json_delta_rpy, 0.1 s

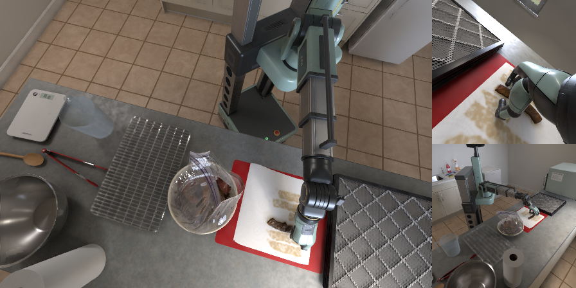R 635 -433 0, 4 6 -100, 84 -54 0, 22, tips 17 21 106, 17 73 108, 6 43 74, -10 40 66. Camera 394 -646 697, -25 15 -96, 49 87 1

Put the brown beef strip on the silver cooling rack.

{"arm": {"position": {"x": 1.0, "y": 0.2, "z": -0.4}}}
